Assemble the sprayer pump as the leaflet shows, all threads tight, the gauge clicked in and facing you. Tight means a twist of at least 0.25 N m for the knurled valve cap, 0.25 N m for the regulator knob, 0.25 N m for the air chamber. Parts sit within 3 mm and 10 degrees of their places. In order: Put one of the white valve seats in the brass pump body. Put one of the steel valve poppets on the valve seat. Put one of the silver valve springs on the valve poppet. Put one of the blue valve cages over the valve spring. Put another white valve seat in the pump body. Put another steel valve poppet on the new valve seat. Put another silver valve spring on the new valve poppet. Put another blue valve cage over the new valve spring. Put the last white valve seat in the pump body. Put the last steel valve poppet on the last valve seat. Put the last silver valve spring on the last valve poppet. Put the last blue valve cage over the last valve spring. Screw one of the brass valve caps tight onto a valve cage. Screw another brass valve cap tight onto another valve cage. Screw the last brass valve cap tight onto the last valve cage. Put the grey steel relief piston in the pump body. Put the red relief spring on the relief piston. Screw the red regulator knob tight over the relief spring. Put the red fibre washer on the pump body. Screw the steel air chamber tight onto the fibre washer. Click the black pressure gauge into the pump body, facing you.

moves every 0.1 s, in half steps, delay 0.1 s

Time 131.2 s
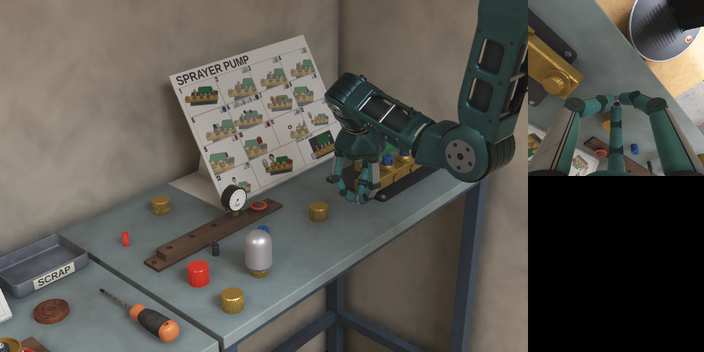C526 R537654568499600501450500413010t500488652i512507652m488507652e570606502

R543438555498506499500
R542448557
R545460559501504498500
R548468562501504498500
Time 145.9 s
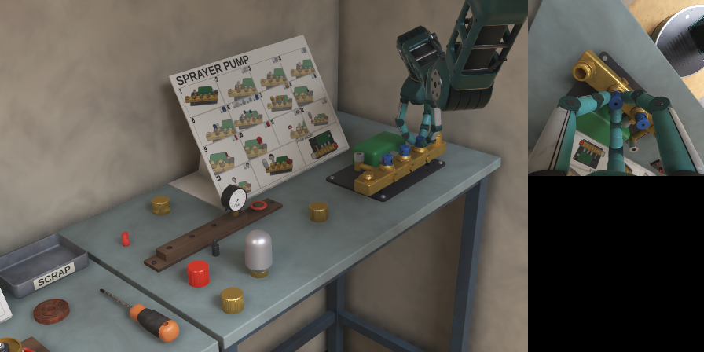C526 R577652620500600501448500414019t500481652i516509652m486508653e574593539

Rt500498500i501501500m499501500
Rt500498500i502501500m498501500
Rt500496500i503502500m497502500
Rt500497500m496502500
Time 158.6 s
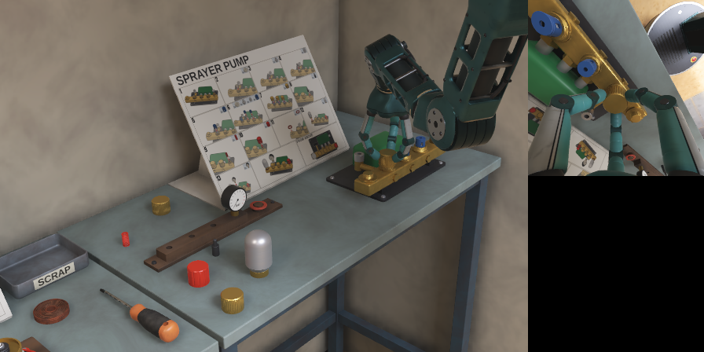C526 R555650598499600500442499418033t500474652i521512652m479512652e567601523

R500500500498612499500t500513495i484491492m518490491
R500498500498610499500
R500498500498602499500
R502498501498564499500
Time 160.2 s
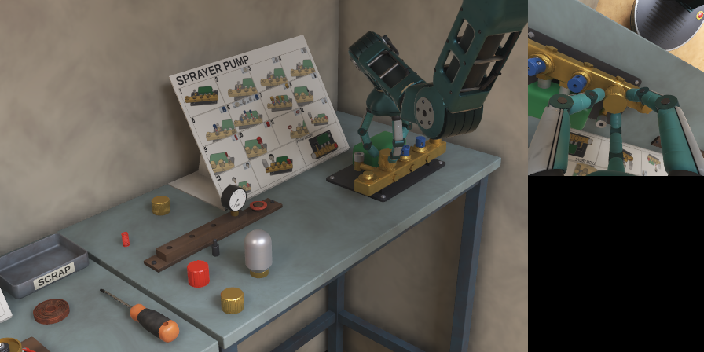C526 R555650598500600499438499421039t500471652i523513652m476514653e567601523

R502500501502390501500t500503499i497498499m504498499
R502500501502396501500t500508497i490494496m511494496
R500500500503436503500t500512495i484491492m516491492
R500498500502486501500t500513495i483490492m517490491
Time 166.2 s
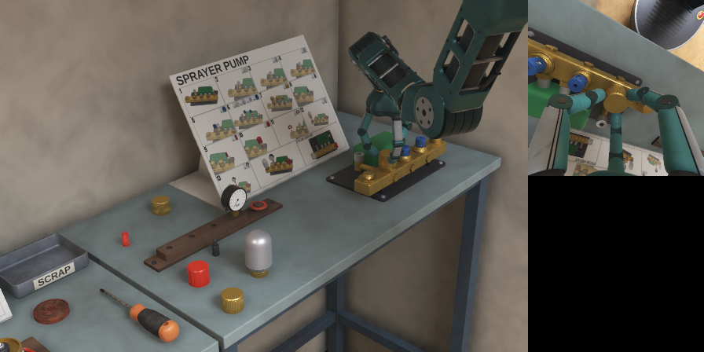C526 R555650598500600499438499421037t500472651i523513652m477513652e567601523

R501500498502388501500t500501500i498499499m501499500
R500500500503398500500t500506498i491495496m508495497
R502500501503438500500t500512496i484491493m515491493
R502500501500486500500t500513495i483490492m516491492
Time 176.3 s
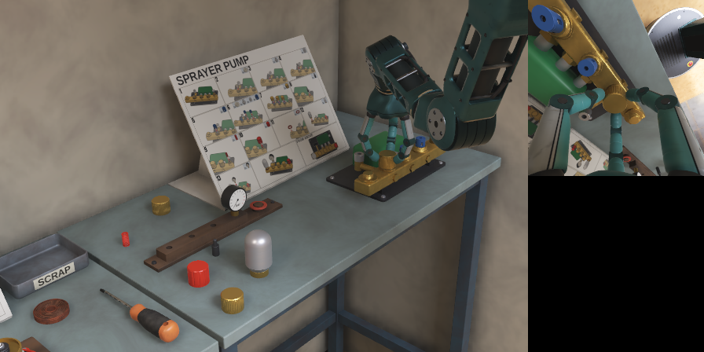C526 R555651598500600499485499401037t500473653i522513653m476514653e571603517

R497498500503486500500t500507496i490494495m511494495
R498500499500544500500t500510495i486492493m514492493
R498500499500588500500t500507497i489494495m510494496
R498498499500606500500t500509496i488493494m511493495
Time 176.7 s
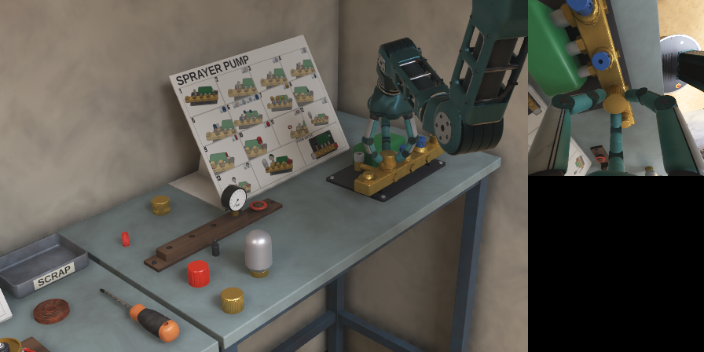C526 R556651598500600499480499402033t500474652i521512652m479512652e570602519

R500498500500612500500t500511496i486492493m513492494
R499498502500612500500t500512495i484491492m515491493
R499498502501612498500
R499498502498612499500
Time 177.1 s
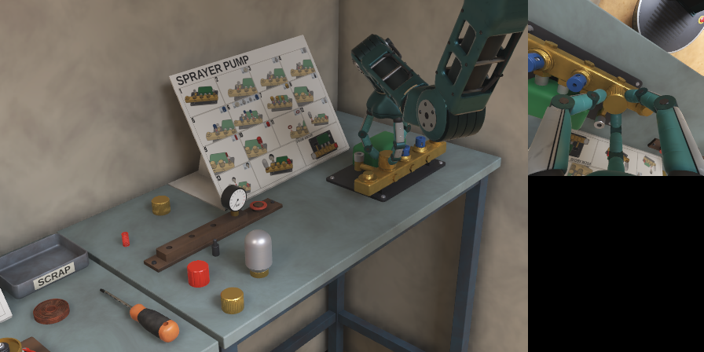C526 R555651598499600500414499448032t500475652i520512652m479512652e564598529

R500498500498604499500
R500496500498566499500
hold
Rt500509496i488492494m512493494
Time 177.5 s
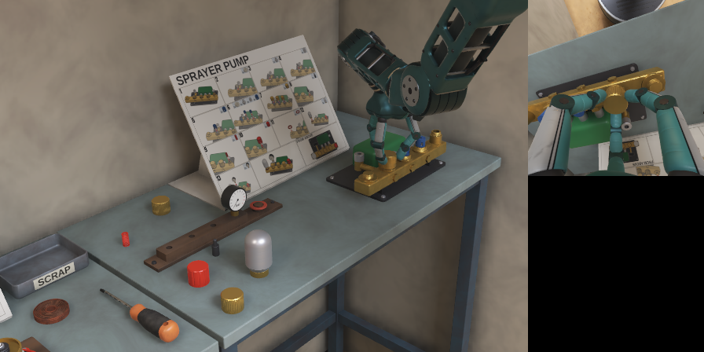C526 R555651598500600500400500506032t500475652i520512652m479512652e561593537

R500496500500500500500t500507497i490493495m510494496
Ri490493495
Rt500506498i493495497m507495497
Rt500502499i497498499m503498499
R500498500500492500500t500499500i501500500m499500500
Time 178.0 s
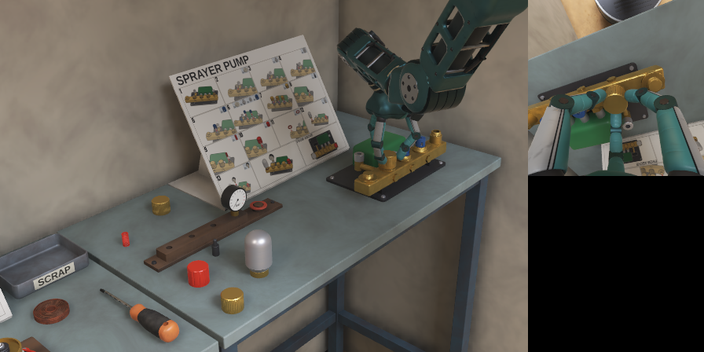C526 R555651598500600500400500507033t500474652i521512652m478512652e561592537

R500498500500454500500t500499500
R500500500500412500500t500498500i501501500m498501500
R501500498500392500500
R501500498502390501500
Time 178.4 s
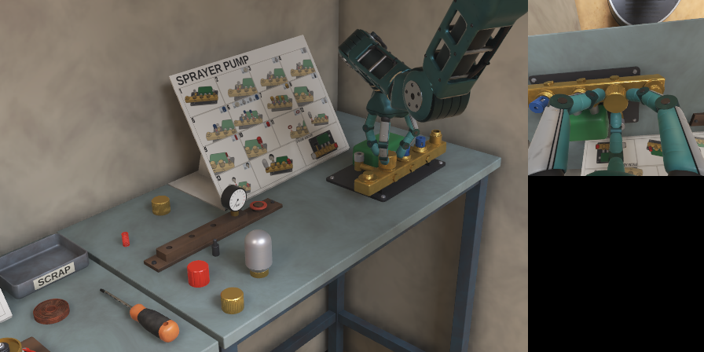C526 R555651598500600499407500463037t500472652i523513652m477513652e564598529

R501500498502390501500i500500499
R501502498501390498500t500501501i498499500m502499501
R501502498501390498500t500503500m503498500
R501500498502398501500t500504500i501501500m503498500
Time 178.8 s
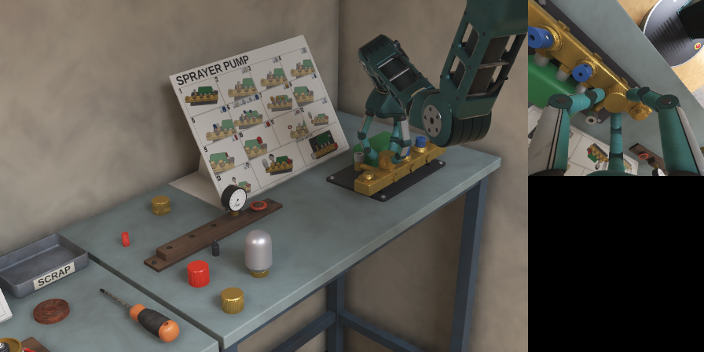C526 R555651598501600499466500406038t500472652i523513652m477514653e570602518

R502500501502436501500t500503499i496498498m505497498
R502500501502484501500t500511496i485491493m514492493
R501500498500542500500t500517492i476486487m523487487
R500500497500588500500t500513494i482490491m519489490
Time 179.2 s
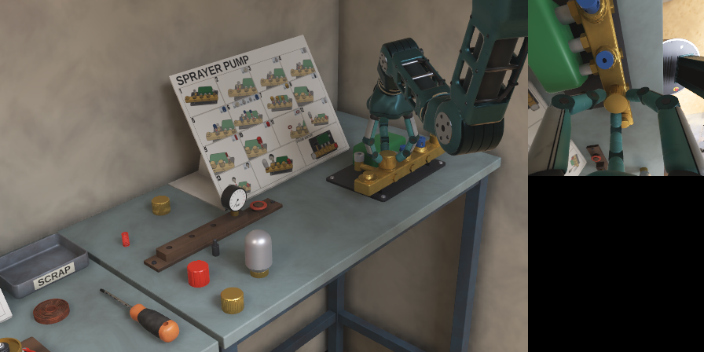C526 R555651598500600500497500400033t500475652i521512651m479512652e571603517

R500500500500608500500t500513494i482490491m519489490
R500500500500612500500t500515493i480488489m521488488
R500500500500612500500t500517492i477487487m524486486
R500498500498612499500t500514494i481490490m520489489
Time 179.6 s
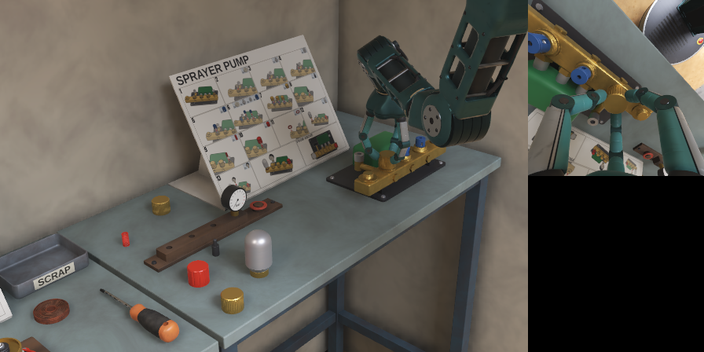C526 R555651598500600500427500432032t500475651i521512651m479512652e565599526

R500498500498610499500t500505498i494496497m507496497
R500498500500594500500t500499500i501500500m499500500
R500498500500518500500t500498500i501501500m499501500
R500500500500436500500t500498500i501501500m499501500
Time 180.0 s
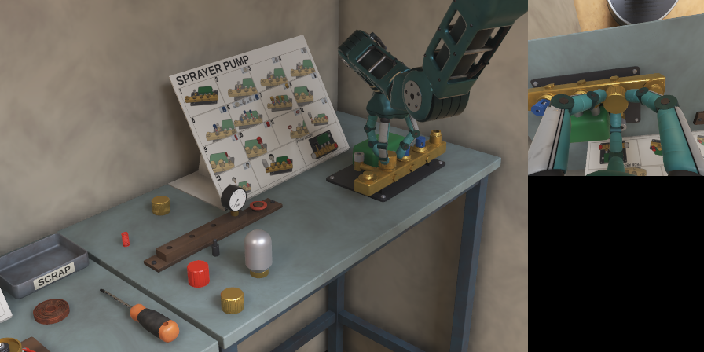C526 R555651598500600500400500496035t500474651i522513651m478513652e562594534

R500500497500396500500
R501498498500388500500
R500500500500388500500
R500500500502388501500t500498501i500500501m499500500
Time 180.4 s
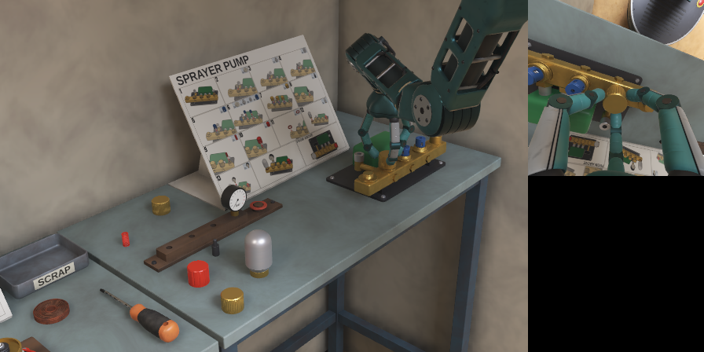C526 R555651598500600499430500428037t500472651i523513651m477513652e567601523

R500500500502390501500t500501500i497498500m504498499
R500500500502398501500t500510497i487492495m514492494
R502500501502436501500t500519492i477487487m524486487
R500498503502486501500t500520491i476486485m524486486
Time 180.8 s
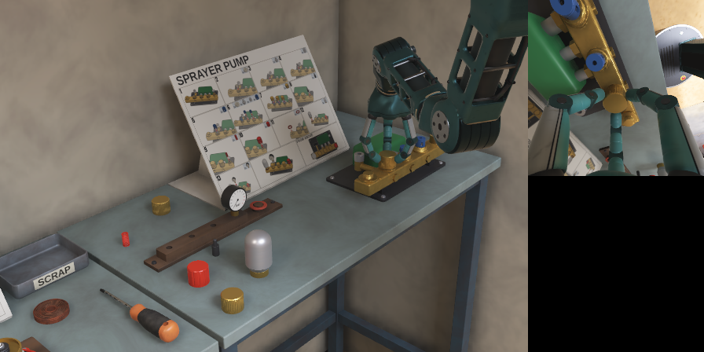C526 R555651597500600499500499400033t500473652i521512652m480512651e572603517

R500498503502544501500
R500498503500588500500i477487487
R500498503500606500500
R502498501501612498500
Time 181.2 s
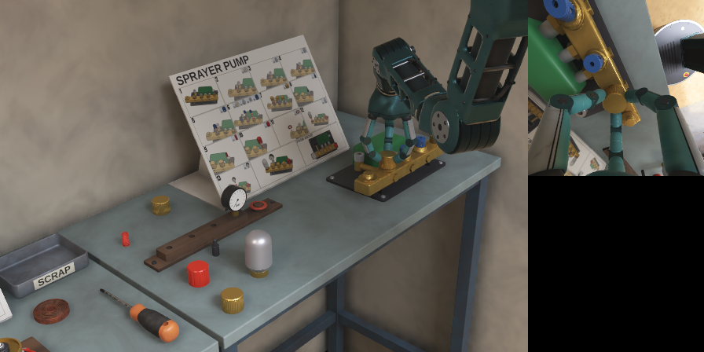C526 R555651597499600499461499408031t500474651i520512651m480511651e568602520

R502498501501614498500
R502498501498612499500t500514494i483490491m518490491
R502498501498610499500t500505498i494496497m506496497
R503498500498596499500t500499500i501500500m499500500
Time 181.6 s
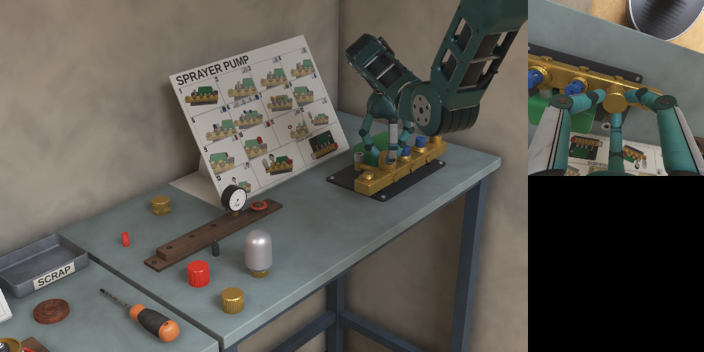C526 R555651598499600500405499467032t500474651i520512651m480512651e562596532

R503498500498520499500t500499500
R501498498498436499500t500499500i501500500m499500500
R503500497500396500500
R503500497500388500500
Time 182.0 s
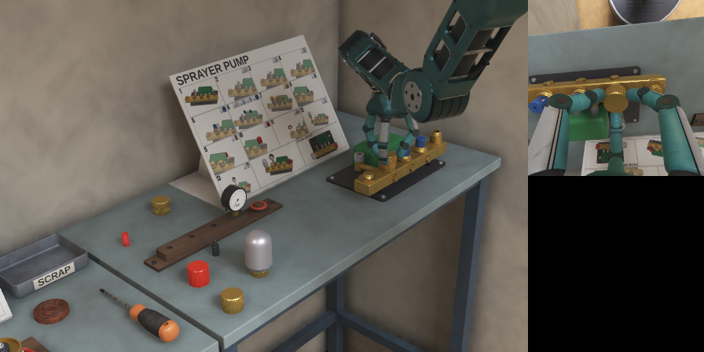C526 R555651598500600500407500463036t500472651i523513652m478513651e564598528

R501500498500388500500
R500500500500388500500t500500501i499500501m498501501
R500502500502388501500t500503501i498499501
R500500500502396501500
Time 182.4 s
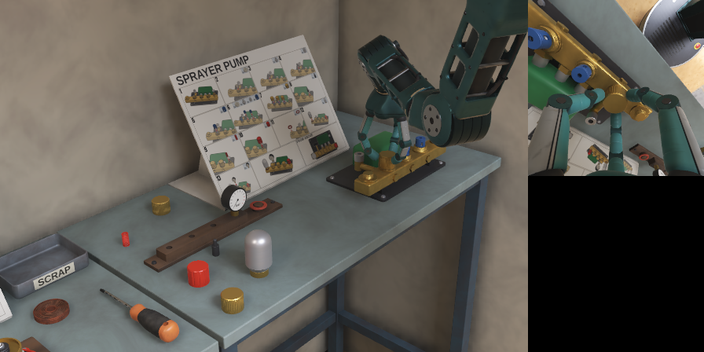C526 R555651598501600499465499406037t500472652i523513652m477513652e570602519

R502498501502436501500t500502500i500500501m501500500
R500500500502486501500t500507497i490494496m511494496
R498502499502544501500t500514494i481489490m520489491
R498502499499588502500t500510495i486492492m515491493
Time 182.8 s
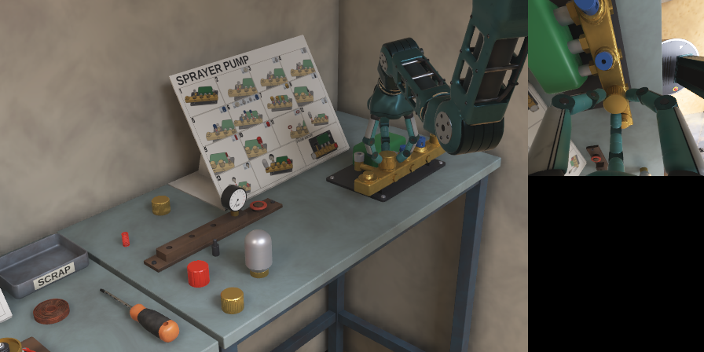C526 R556651598500600500497500400034t500474652i521512652m478513652e571603517

R497500500500606500500t500511495i486492492
R497500500500610500500t500512495i484491492m516491492
R499498502500612500500t500516494i481489490m520488490
R499498502500612500500t500518492i478487487m523487487
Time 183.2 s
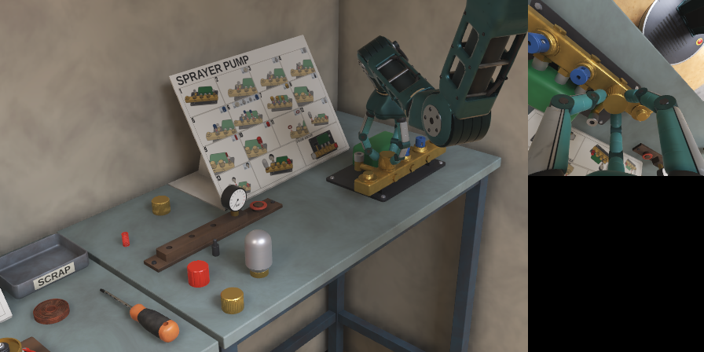C526 R555651598499600500427499431032t500475651i520512651m479512652e565599526

R499498502500612497500t500519491i476486486m524486486
R500498500498604499500
R500498500498566499500m524486486
R502498501498524499500
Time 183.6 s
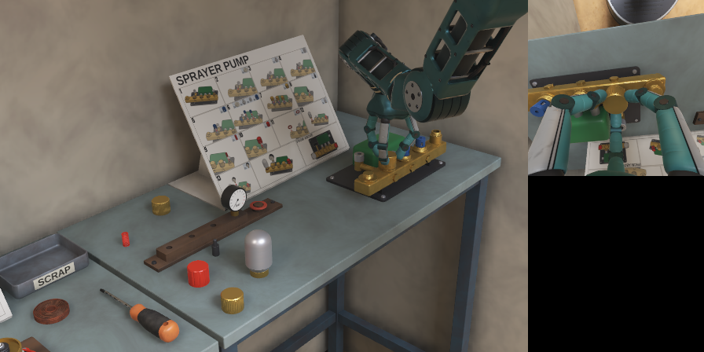C526 R555651598499600501400499502031t500475651i520512651m479512651e561593536

Rt500516493i480487489m521487489
Rt500513494i483489491m518489491
Rt500511495i486491493m515491493
R500498500t500504499i495497498m505497498
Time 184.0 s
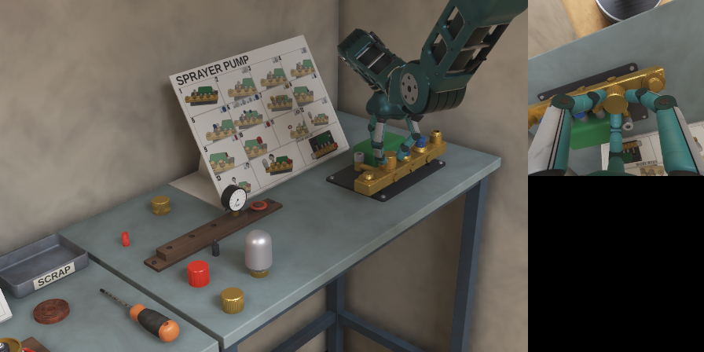C526 R555651598500600500400500506032t500475651i520512651m479512651e561593537

R500498500500494500500t500499500i501500500m499500500
R500498500500454500500t500499500
R500500500500412500500t500499500i501501500m499501500
R500500497500392500500t500499500
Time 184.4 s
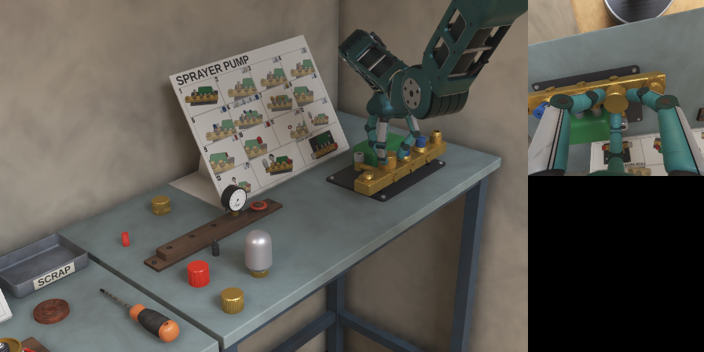C526 R555651598500600500404500473036t500473652i523513652m477513652e563596532

R501500498500390500500
R501500498500390500500t500500499
R500500500502390501500t500499501i499499501m501499501
R500500500502390501500i497498501m503498501
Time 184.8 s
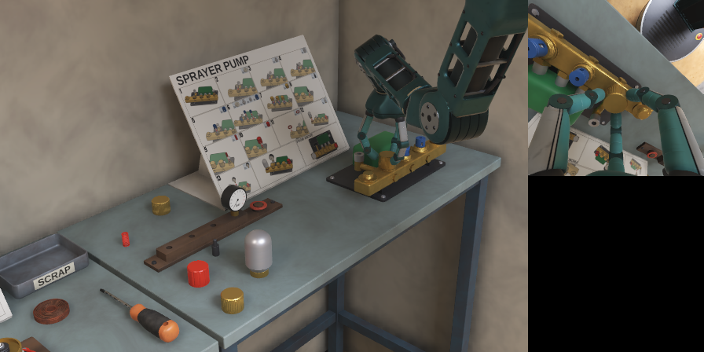C526 R555651598500600499456499410037t500472652i523513652m477513652e569602520

R501500498502398501500t500498501i499500500m501500500
R502500501503436500500t500507497i490494495m509495496
R502500501503486500500t500516493i481489489m518490490
R500502500500544500500t500521491i474485484m525486485
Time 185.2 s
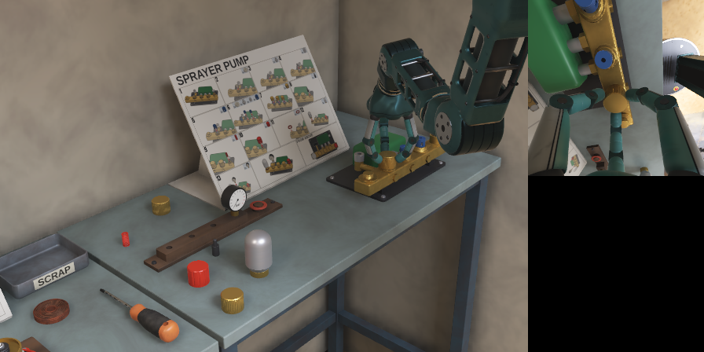C526 R555651598500600500501500400033t500474651i521512652m479512652e572603517

R500500500499588502500
R500498500500606500500t500518492
R500498500500610500500i476486486
R500498500500612500500
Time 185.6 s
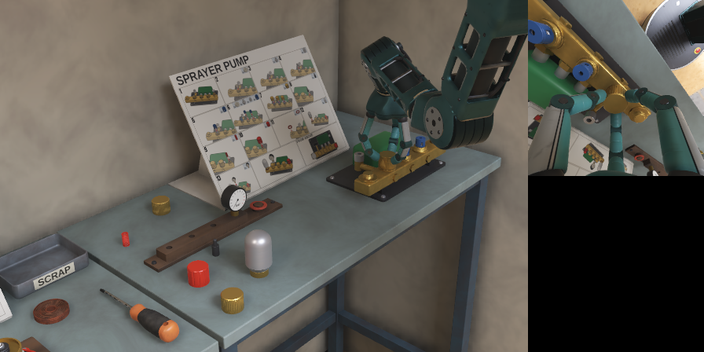C526 R555651598499600500434500425031t500475651i520512651m480512651e567601523

R500498500498612499500t500513494i481489490m518490490
R500498500498612499500t500505498i493496497m506496497
R500498500500596500500t500499500i501500500m499500500
R503498500500518500500t500499500
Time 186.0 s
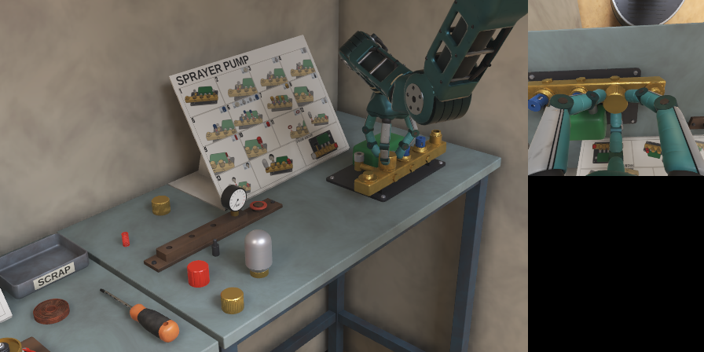C526 R555651598500600501400500495034t500474651i521512652m479512651e562594535

R501500498498434499500t500498500i501501500m499501500
R500500497500396500500t500499500
R501498498500388500500
R500500500500388500500
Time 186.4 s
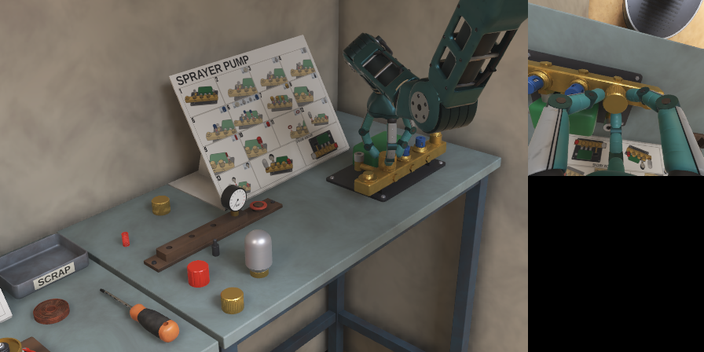C526 R555651598500600499423500436037t500472651i523513652m477513652e565599525

R500500500502388501500t500500501i499499501m499501501
R502500501502388501500t500498501i501500501
R500500500502396501500t500506498i491495496m510494496
R499500502503436503500t500516494i480489490m521488490
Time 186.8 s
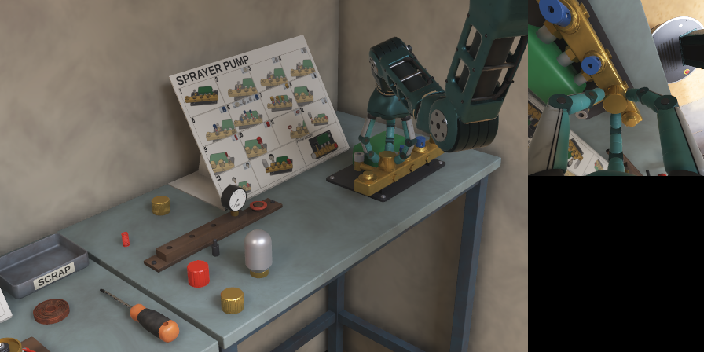C526 R555651597501600499494499400036t500472652i522513652m477513652e571603517

R500498503503486503500t500521491i474485485m526485485
R500498503502544501500t500517493i478487488m521488489
R499498502500588500500t500518492i477487487m523487487
R499498502500606500500t500515493i480488489m520488489
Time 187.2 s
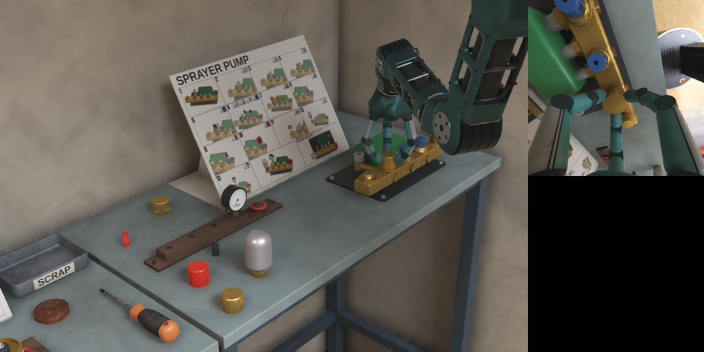C526 R555652597500600500470499404032t500474651i520512651m480512651e570602518

R499498502500610500500t500518492i477487487m522487487
R502498501500612500500t500519492i476486486m523487487
R502498501500614497500
R502498501498612499500
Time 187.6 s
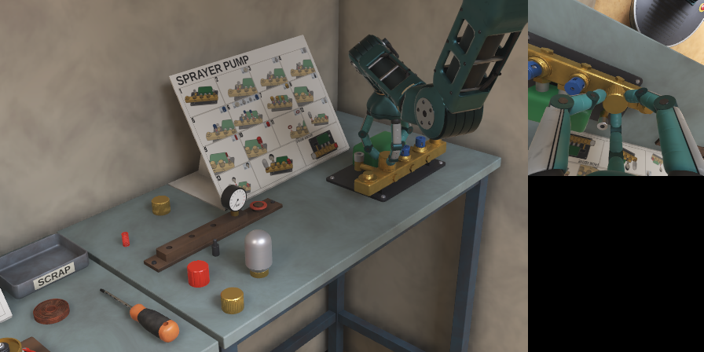C526 R555652598499600500409499458031t500475651i520512651m480512651e564598529

R502496501498604499500m524486486
R503496500498566499500
R503496500498524499500
hold
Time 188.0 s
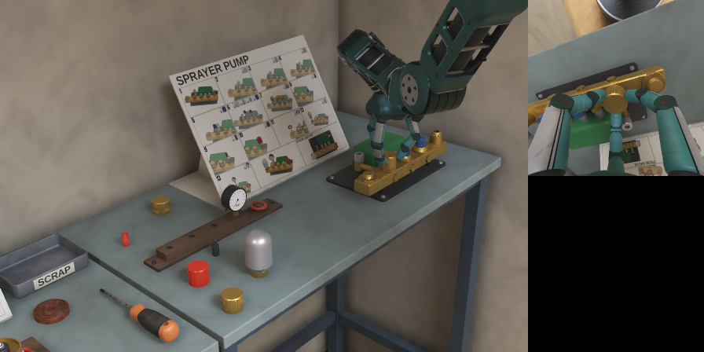C526 R555652598500600500400500506031t500474651i520512651m480512651e561593537

hold
Rt500510496i487493494m513493494
R503496500500492500500t500500499i500500501m501500500
R503498500500454500500t500499500i501500500m499500500
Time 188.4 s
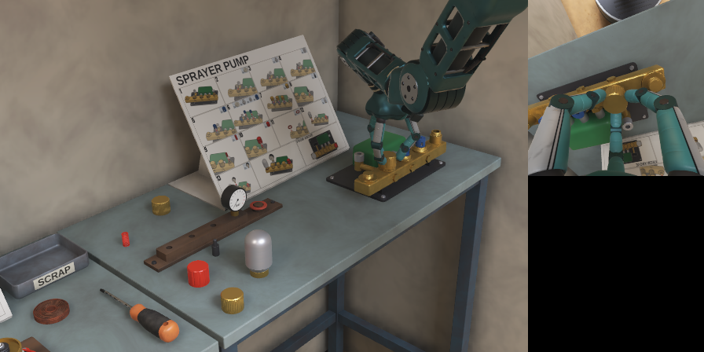C526 R555652598500600500400500504033t500474651i521512652m479512651e561593537

R501498498500412500500t500499500i501501500m499501500
R503500497500392500500t500499500i500500499
R501500498500390500500
R501500498500390500500
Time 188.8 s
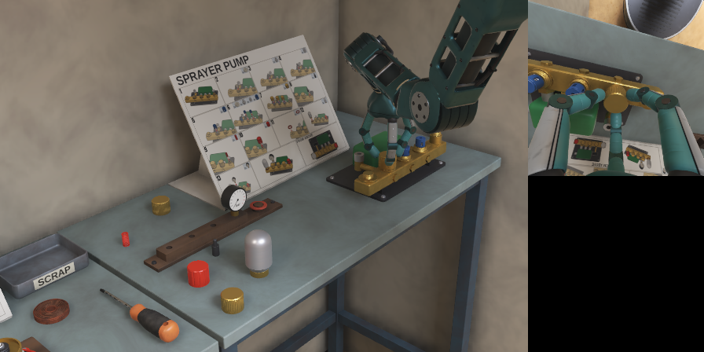C526 R555651598500600499423499436037t500472651i523513652m477513652e565599526

R501500498502390501500t500500501i501501501m499501501
R501502498502390501500t500502501
R500502500502396501500t500503501
R500500500502436501500t500504500
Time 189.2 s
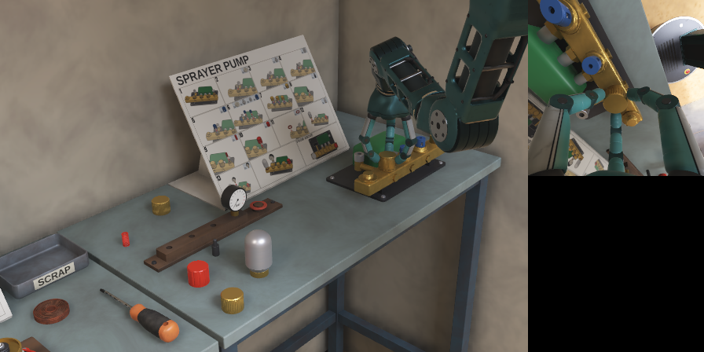C526 R555651598500600499494499400038t500473652i524514653m476514653e571603517

R500500500502486501500t500504499i494496498m506497498
R498502499500544500500t500511495i484491493m516491493
R498502499499588502500t500517491i476486487m524486487
R498500499500606500500t500518491m523487487
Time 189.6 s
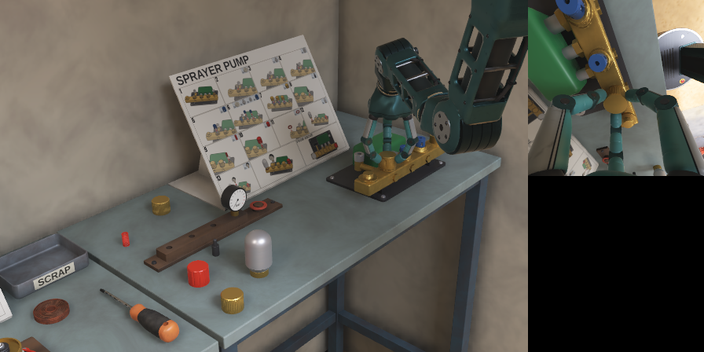C526 R555651598500600500470500405032t500475652i521512652m479512652e570602519

R498498499500610500500t500520491i476486486m525486486
R500498500500612500500
R500498500498614499500
R498498499498614499500t500519491
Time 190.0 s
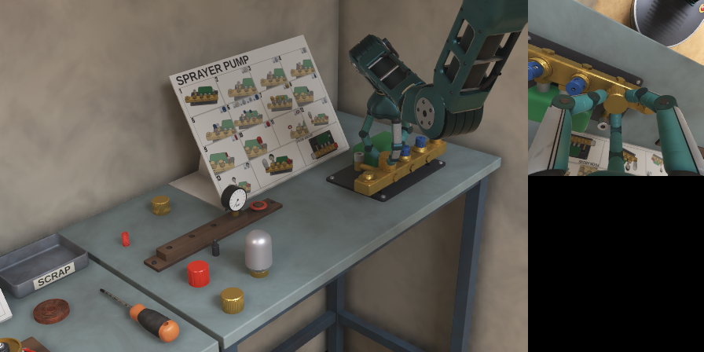C526 R555652598499600500409499458031t500476651i520512651m479512652e564598529

R500498500498604499500
R500498500498566499500
hold
hold
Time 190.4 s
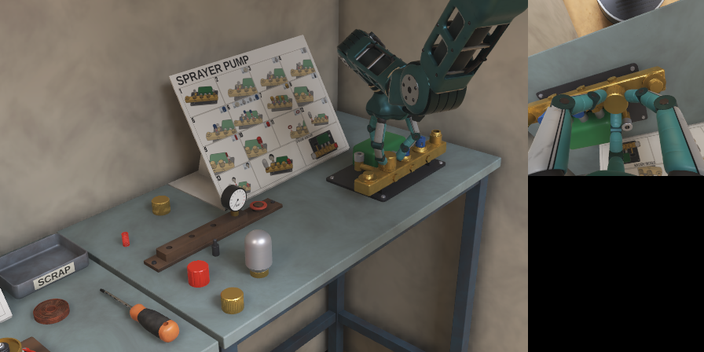C526 R555652598500600500400500505031t500476651i520512651m479512651e561593537

R501496498500504500500
hold
hold
Ri477485486m523485486
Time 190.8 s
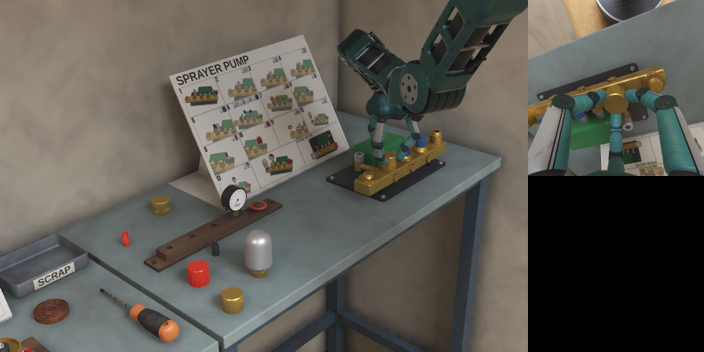C526 R555652598500600500400500505031t500476651i520512651m479512652e561593537

Ri477485486m523485486
Ri477485486m523485486
R501494498i477485486m523485486
Ri477485486m523485486
Ri477485486m523484486
Ri477485486m523484486
Ri478485486m523484486
Rt500510496i488492494m512492494
Rt500499500i499500500m501500500
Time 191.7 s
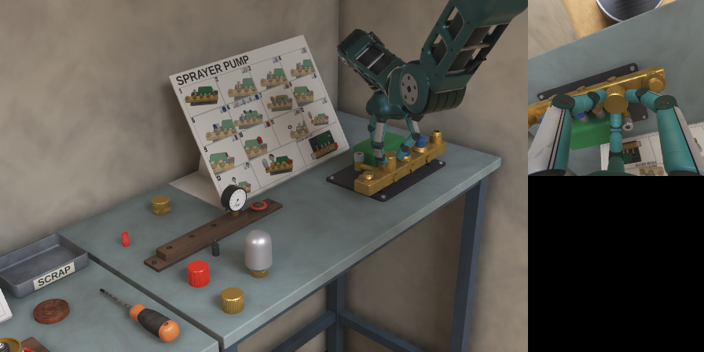C526 R555651598500600500400500505032t500475651i521512651m479512652e561593537

Ri501500500m499500500
Rt500498500i501501500m499500500
Rt500498500i501501500m499500500
Rt500497500i502501500m499501500
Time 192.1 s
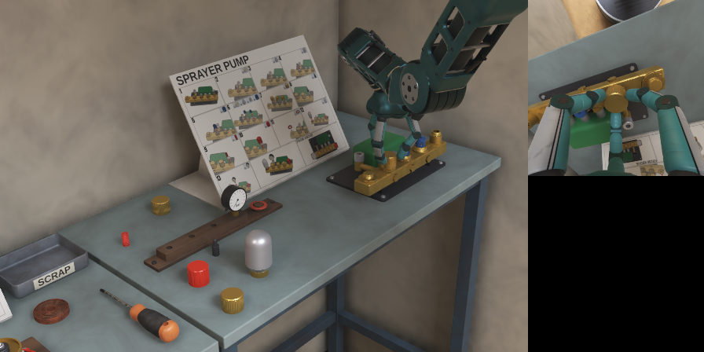C526 R556651598500600500400500507037t500473652i523513652m476514653e561593537

Rt500496500i504503500m496502499
Rt500496500
Ri504502500m497502500
Rt500498501
R500496500500496500500
